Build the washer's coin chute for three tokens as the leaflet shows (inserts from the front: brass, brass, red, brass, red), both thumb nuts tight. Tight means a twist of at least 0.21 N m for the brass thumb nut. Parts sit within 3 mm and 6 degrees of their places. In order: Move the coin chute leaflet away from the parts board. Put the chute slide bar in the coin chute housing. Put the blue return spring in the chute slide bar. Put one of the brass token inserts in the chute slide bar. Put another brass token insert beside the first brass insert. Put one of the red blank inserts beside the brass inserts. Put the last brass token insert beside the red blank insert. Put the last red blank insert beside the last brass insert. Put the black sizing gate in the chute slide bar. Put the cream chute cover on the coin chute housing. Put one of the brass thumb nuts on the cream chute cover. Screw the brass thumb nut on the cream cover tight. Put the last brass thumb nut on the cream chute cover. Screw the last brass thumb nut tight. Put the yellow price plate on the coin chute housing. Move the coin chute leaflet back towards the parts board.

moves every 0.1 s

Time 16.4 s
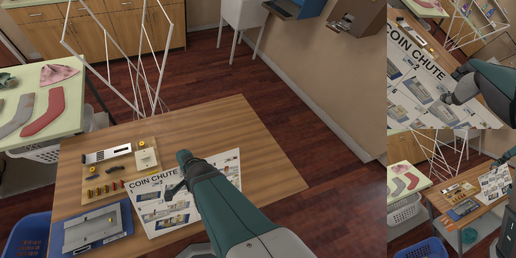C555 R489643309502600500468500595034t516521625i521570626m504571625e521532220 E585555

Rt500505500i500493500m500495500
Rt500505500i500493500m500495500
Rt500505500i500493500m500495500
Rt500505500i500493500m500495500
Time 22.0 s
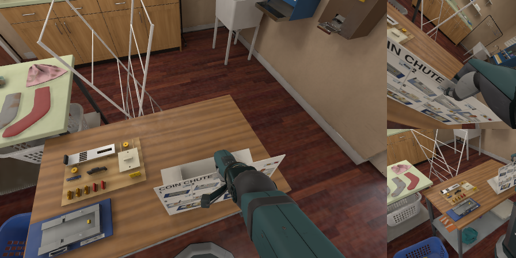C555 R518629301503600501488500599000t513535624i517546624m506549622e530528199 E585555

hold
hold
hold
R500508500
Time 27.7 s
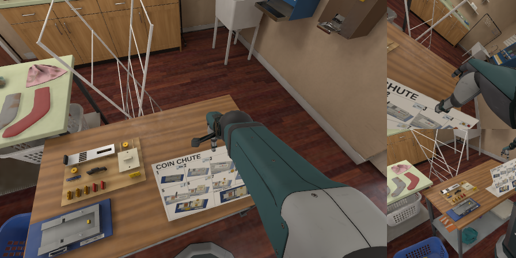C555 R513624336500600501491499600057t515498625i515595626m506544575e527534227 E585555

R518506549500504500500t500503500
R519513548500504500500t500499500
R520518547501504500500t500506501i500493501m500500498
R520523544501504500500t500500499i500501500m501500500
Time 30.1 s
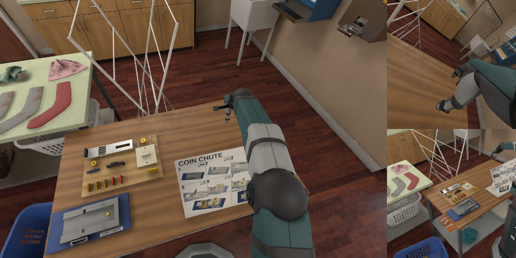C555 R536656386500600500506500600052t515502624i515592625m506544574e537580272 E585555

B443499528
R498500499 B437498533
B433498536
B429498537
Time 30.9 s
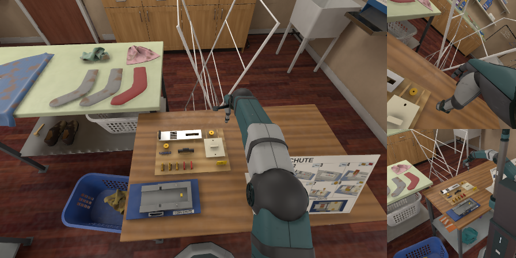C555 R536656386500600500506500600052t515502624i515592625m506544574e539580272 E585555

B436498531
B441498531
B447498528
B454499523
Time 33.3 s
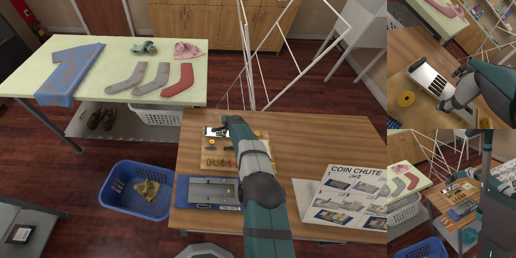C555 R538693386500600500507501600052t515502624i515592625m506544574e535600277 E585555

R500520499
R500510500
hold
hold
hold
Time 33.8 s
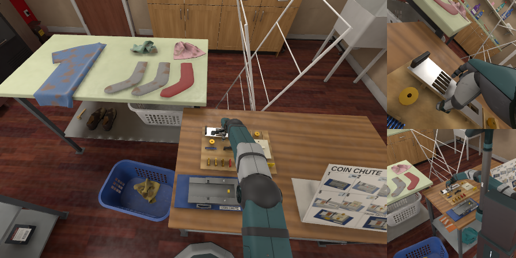C555 R538697386500600500507500600052t515502624i515592625m506544574e535605278 E585555

Rt500507500i500494500
hold
Rt500506500i500494500
Rt500506500i500494500
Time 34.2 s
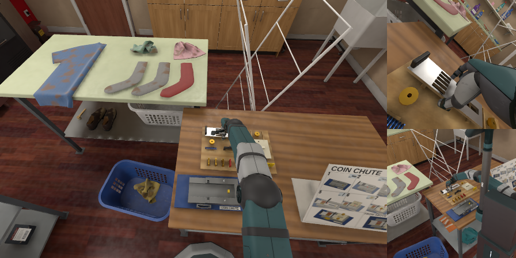C555 R538697386500600500507500600042t515508624i515586625m506544574e535604278 E585555

Rt500505500i500494500
Rt500505500i500494500
Rt500504500i500499500
Ri500495500
Rt501514499i501484499m500500497
Rt502525496i503473495
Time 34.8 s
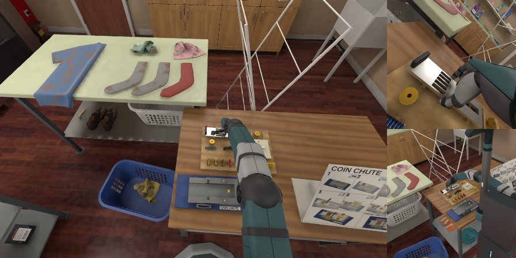C555 R538697386500600500507500600034t515513624i515581625m506544573e535604278 E585555

Rt502528495i503471494m500500497
Rt502530494i503470493m500500497
Ri503470493m500500497
Rm500500497
Rm500500497
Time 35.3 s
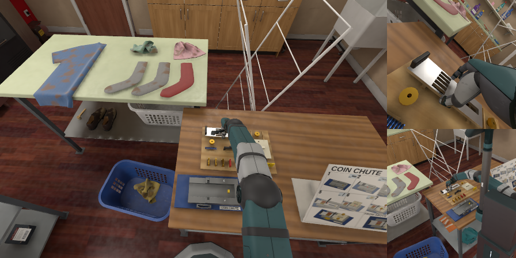C555 R538697386500600500507500600033t515514624i515580625m506544569e535604278 E585555

hold
Rm500500497
hold
Rm500500497
hold
R500496500
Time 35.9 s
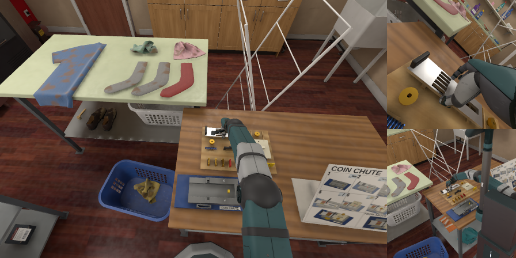C555 R538697386500600500507500600033t515514624i515580625m506544564e535604278 E585555

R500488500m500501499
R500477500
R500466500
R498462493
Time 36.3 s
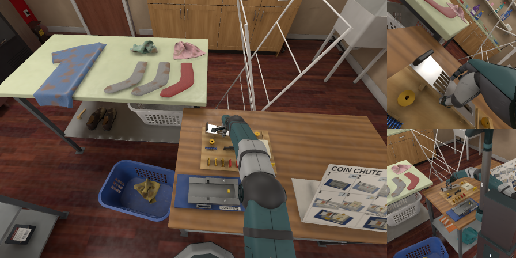C555 R538692385500600500507500600034t515513625i515580625m506545563e535598277 E585555

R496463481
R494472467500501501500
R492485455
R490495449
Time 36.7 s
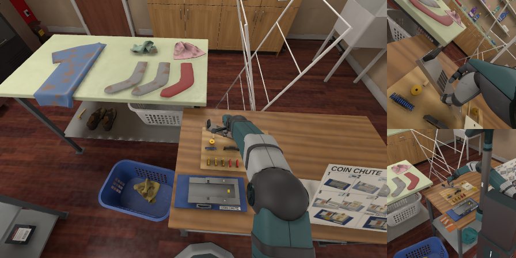C555 R536679374499600501507499600006t516531622i517559621m506545563e534577271 E585555

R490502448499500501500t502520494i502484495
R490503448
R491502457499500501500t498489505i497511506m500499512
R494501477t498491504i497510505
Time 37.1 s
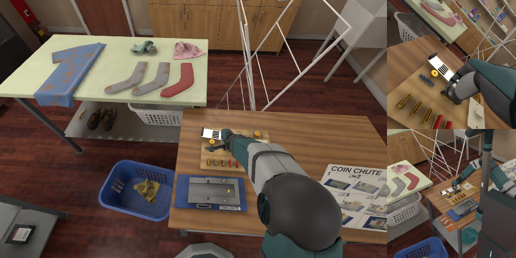C555 R532679354497600501507499600000t516540621i518553621m506544565e532563263 E585555

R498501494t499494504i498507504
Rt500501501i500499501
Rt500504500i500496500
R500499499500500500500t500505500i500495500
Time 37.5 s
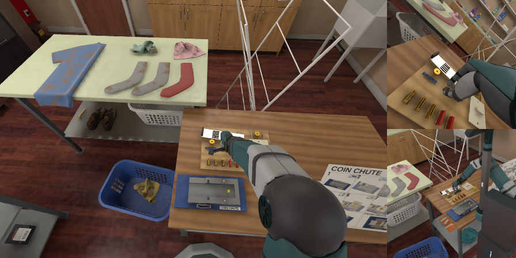C555 R531679352497600501507500600001t515536624i516559625m506544574e532562262 E585555

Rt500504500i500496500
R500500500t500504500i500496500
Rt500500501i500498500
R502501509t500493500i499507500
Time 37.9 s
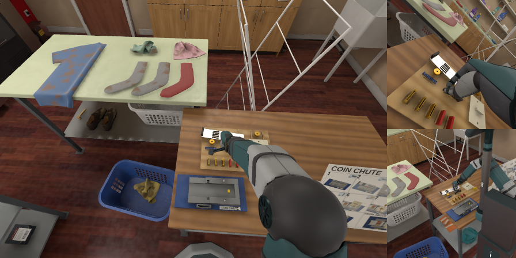C555 R531679352497600501507500600000t515540624i516554626m506544574e532562262 E585555

R504502522t500497500i500504500
R506504536500500499500t500487500i499513500
R507504546500499499500t500490500
R508504551500499499500t500488500i499512500
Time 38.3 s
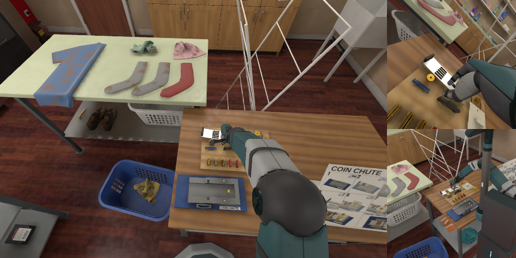C555 R534680365498600500507500600011t515529625i515565626m506544575e533572268 E585555

R509504553t500491500i499510500
R508504546501500499500t500490500i500509500
R506503535501499499500t500481500i500518500
R504501521t500481500i500518500
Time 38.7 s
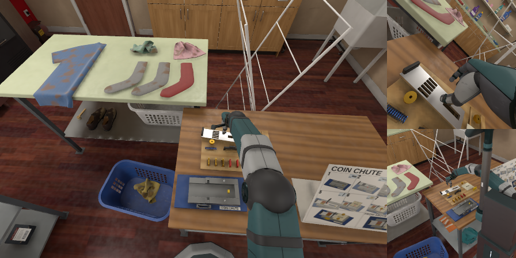C555 R537682384499600499506501600031t515515625i515579626m506544575e534591275 E585555

hold
hold
hold
hold
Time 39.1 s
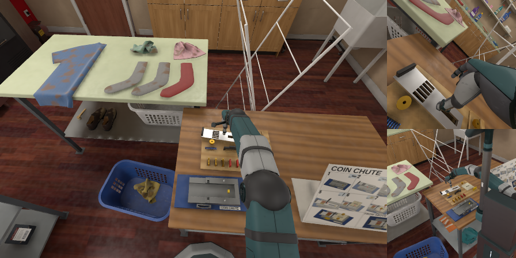C555 R537682386500600500506500600052t515502625i515592626m506544575e534594276 E585555

B494500498
R500500500 B481500493
B468500488
B463501486
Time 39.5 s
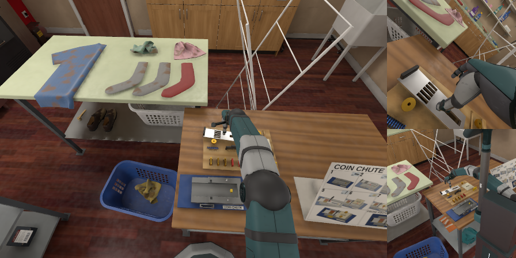C555 R537682386500600500506500600052t515501625i515592626m506544575e534594276 E585555

B471500488
B485500492
B487500489
B477501479
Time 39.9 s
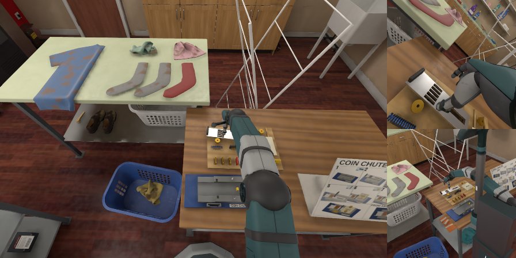C555 R537682386500600500506500600052t515501625i515592626m506544575e534594276 E585555

R498500499 B466501470
R497499499 B468501473
B480500483
hold
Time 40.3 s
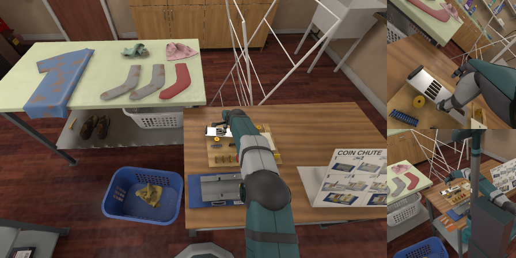C555 R538682386500600500506500600052t515501625i515592626m506544575e536594276 E585555

hold
hold
hold
R499500500
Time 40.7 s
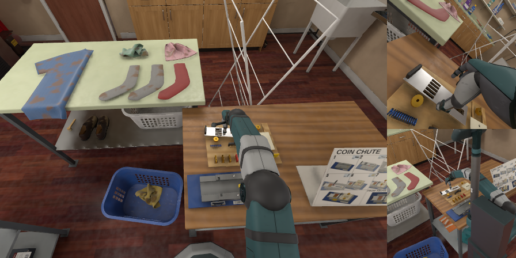C555 R537682386500600500506500600052t515501625i515592626m506544575e535594276 E585555

hold
hold
R500511500
R501523500
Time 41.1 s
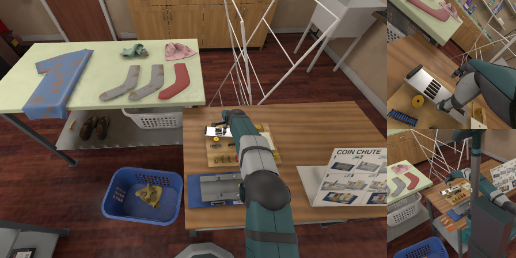C555 R537683387500600500506500600052t515501625i515592626m506544575e535595277 E585555

R502529500
R502527501
R501522500
R500517500
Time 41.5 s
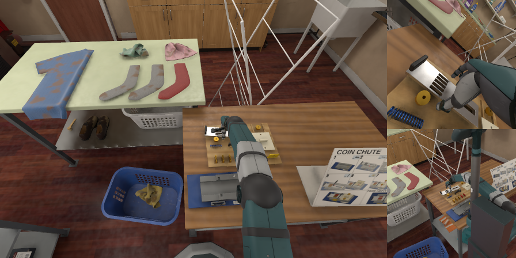C555 R538695386500600500506500600052t515501625i515592626m506544575e535604278 E585555

R500509500
hold
hold
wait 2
Rt500504500i500496500
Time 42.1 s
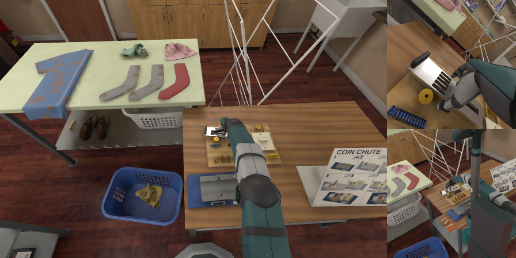C555 R538697387500600500506500600052t515501625i515592626m506544575e535606278 E585555

hold
Rt500504500i500496500
Rt500504500i500496500
Rt500504500i500496500
Ri500496500
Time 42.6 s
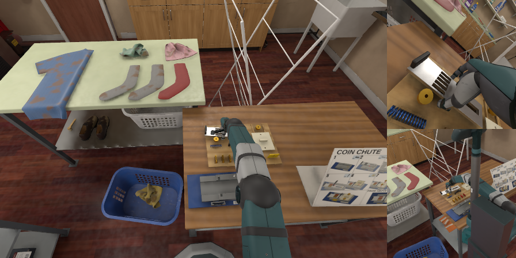C555 R538697387500600500506500600043t515507625i515586626m506544575e535606278 E585555

Rt500503500i500496500
Rt500503500i500496500
Rt500503500i500495500
Rt500503500i500499500
Rt500503500i500501500
Rt501504500i501494500m500500499
Rt501515499i502482498m500500497
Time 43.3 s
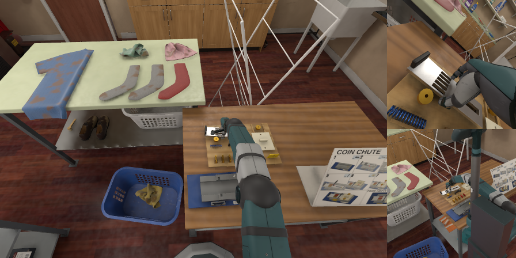C555 R538697387500600500506500600037t515511625i515582626m506544574e535606278 E585555

Rt502525495i503472494
Rt502528494i503471493m500500497
Rt502530493i503470492m500500497
Rt502530494m500500497
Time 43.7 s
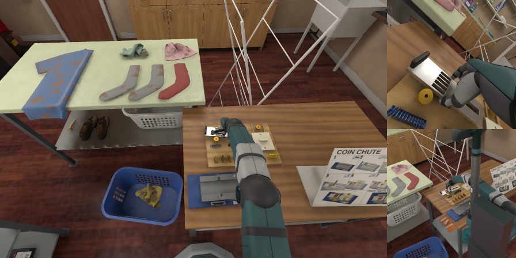C555 R538697387500600500506500600034t515513624i516579625m506544570e535606278 E585555

Rm500500497
Rm500500497
hold
Rm500500497
hold
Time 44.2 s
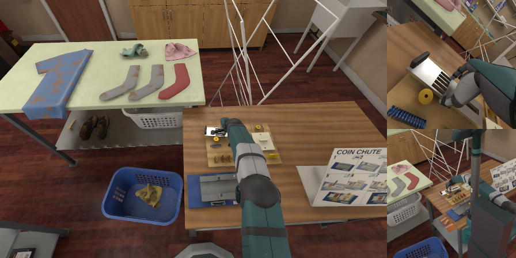C555 R538697387500600500506500600034t515513624i516579625m506544566e535606278 E585555

Rm500500497
hold
hold
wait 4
R500496499
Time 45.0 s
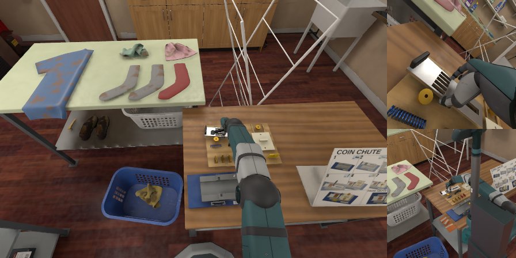C555 R538697386500600500506500600034t515513624i516579625m506544563e535606278 E585555

R500492499
R500489500
R500490500
R500492500
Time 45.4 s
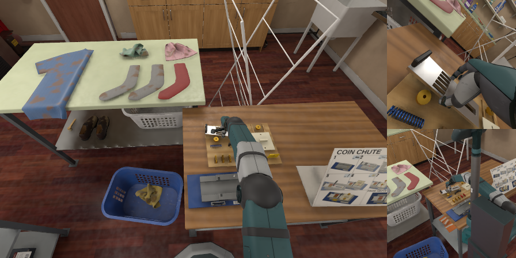C555 R538694386500600500506500600034t515513624i516579625m506544563e535603278 E585555

hold
hold
hold
R499501500
R499505500
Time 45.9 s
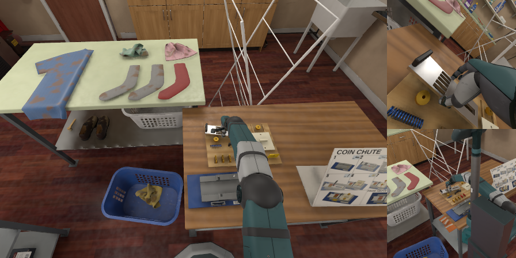C555 R538694386500600500506500600034t515513624i515579625m506544563e535603278 E585555

R500507500
R500507500t502523496i502477495m500501499
R500504499t500508499i500492499m500501500
Rt500499500i500501500m500499500
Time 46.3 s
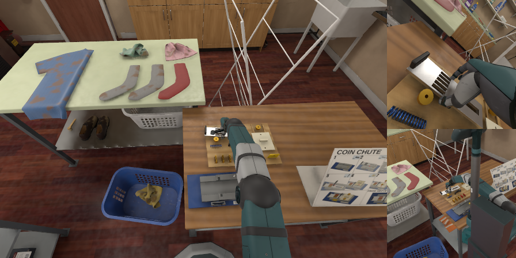C555 R538697387500600500506500600035t515512624i515579625m506545563e535606278 E585555

Rt500497500i500503500m500499501
Rt500495500i500505500
Rt500492500i500509500m500500505
Rt500495500i500507500m500500506
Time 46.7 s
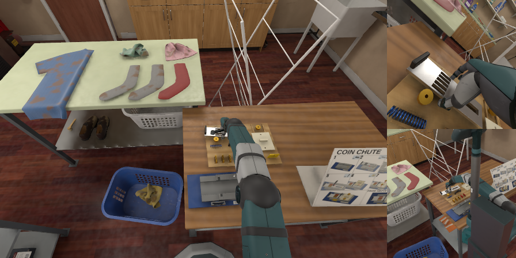C555 R538697387500600500506500600041t515508624i515584625m506544564e535606278 E585555

Ri500503500m500499507
Rt500501500m500500506
hold
Rm500501503
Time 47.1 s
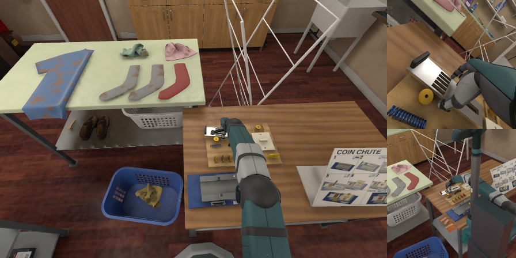C555 R538697387500600500506500600047t515505624i515589625m506543572e535606278 E585555

hold
Rm500500501
hold
R500499500
R500493500
R499485500t500496500i500504500
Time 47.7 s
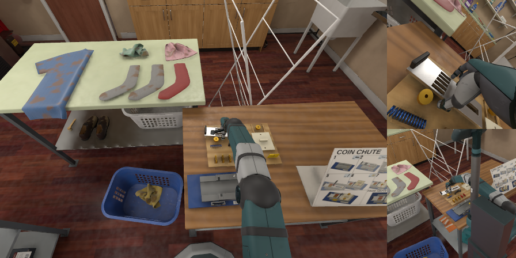C555 R538696387500600500506500600046t515505624i515589625m506544574e535605278 E585555

R495481499500500501500
R492483499i500503500
R494490499
hold
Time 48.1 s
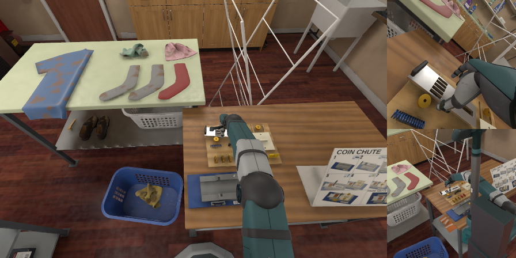C555 R535690387499600500506500600052t515502624i515592625m506544574e534600278 E585555

hold
hold
Ri500501500m500500501
Rt500496500i502504500m499501511
Rt500492500i504508500m498512532
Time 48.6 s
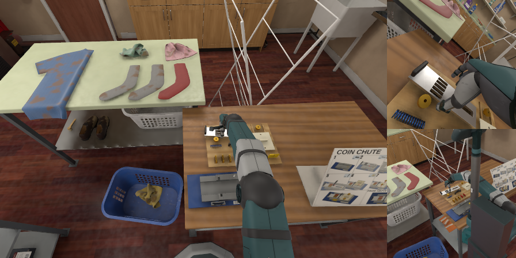C555 R535690386499600500506500600055t515499624i516595626m506543581e534600278 E585555

Rt501488499i505508500m498541547
Rt501490498i504509498m499554538
Ri502505499m500545518
Rm500524502
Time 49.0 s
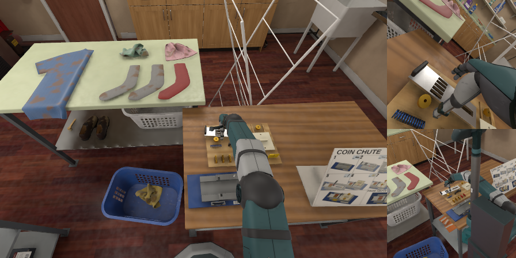C555 R535690386499600500506500600096t515488623i521605624m504597626e534600277 E585555

Rt500499500m500513499
hold
hold
R499507500t500507502i500497501m500496500
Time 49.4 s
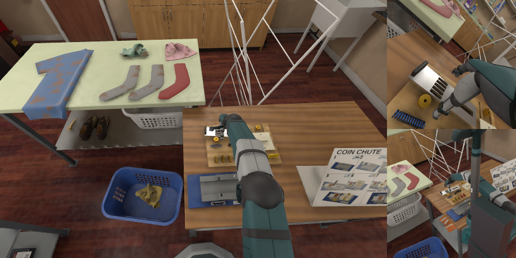C555 R535690386499600500506500600096t515488623i521605624m504606625e534600278 E585555

R498515500t500512501i500488501m500488500
R498519500t500508501m500488500
R499515501t500505500i501496500m500495500
R500509500t500502500i501500500
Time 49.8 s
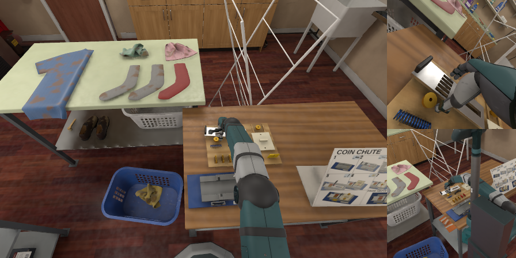C555 R535697387499600500506500600082t516498624i521595626m504595625e533605278 E585555

Rt500507501i500497501m500498500
Rt500503500i500497500
Rt500507501i500496500m500497500
Rt500502499m500495500
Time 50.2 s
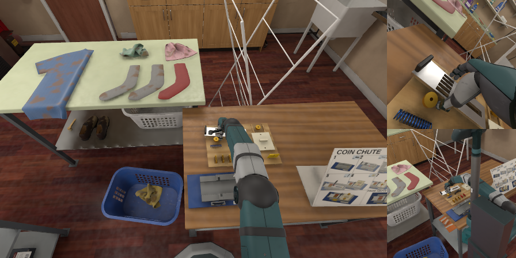C555 R535697387499600500506500600073t516504625i521591626m504592625e534606278 E585555

Rt500502499i500497499m500495500
Rt499501499m500495500
Rt499504500i500496500m500495500
Rt500505500i500494500m500495500
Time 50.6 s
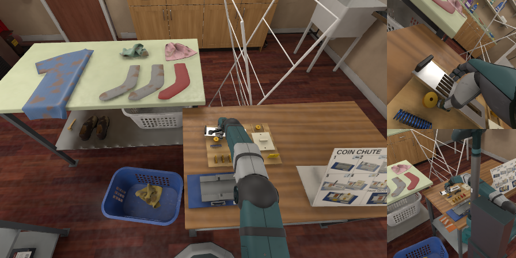C555 R535697387499600500506500600065t515507624i521587625m504586625e534606278 E585555

Rt500505500i500494500m500495500
Rt500505500i500495500m500495500
Rt500505500i500495500m500495500
Rt500504500i500495500m499500500
Rt500506500m500498500
